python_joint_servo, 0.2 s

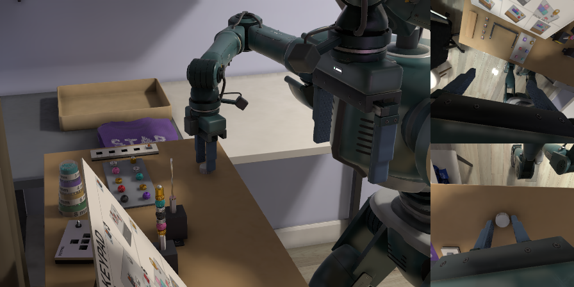R joints 111 86 -114 138 -91 87 46, 293 -313 26, 0 0 -100, -11 99 0, 39. L joints -17 128 51 99 132 -108 38, 351 301 329, 0 0 -100, 0 -100 0, 110. Torso joints 317. Base. Camera 763 872 654, -35 -84 -42, -92 39 0
right.servo_j([1.946, 1.493, -1.992, 2.402, -1.584, 1.517, 0.795])
right.gripper.move(0.039)
left.servo_j([-0.295, 2.230, 0.886, 1.726, 2.310, -1.882, 0.671])
left.gripper.move(0.110)
torso.move(0.317)
base.move(0.000, 0.000, 0.000)

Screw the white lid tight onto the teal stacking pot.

right.servo_j([1.938, 1.493, -1.997, 2.401, -1.594, 1.508, 0.795])
right.gripper.move(0.037)
